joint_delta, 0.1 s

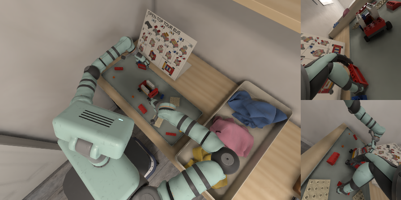R joints 107 44 -85 118 90 -52 43, 416 62 102, 0 -1 -100, 27 96 -1, 71, tips 13 -3 104, 20 81 105, 6 81 105. L joints 55 62 -22 65 126 -95 -33, 602 382 41, 0 0 -100, -43 90 0, 61, tips 13 -1 104, 20 -74 105, 5 -75 105. Torso joints 154. Base. Camera 227 -146 897, 24 31 -92, 72 -69 -4

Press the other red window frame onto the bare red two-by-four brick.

R516438521387608500359501t500500500i500499500m500499500 L500500500501500500501485t500492500i499503500m500503500
